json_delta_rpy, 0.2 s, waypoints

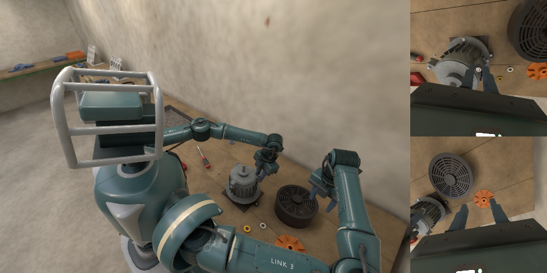R 476 -362 253, 0 1 -100, -16 -99 -1, 50. L 486 -106 172, -9 16 -98, -30 -95 -13, 20. Base. Camera -29 -423 869, 46 64 -61, 76 -64 -10

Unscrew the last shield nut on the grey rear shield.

{"right": {"position": {"x": 0.0, "y": 0.1, "z": 0.0}}, "left": {"position": {"x": 0.0, "y": -0.1, "z": 0.3}, "rotation": {"roll": 1.3, "pitch": -1.9, "yaw": 12.5}, "grip": 0.08}, "base": {"forward": -0.1, "left": 0.0, "turn_left": 0.0}}
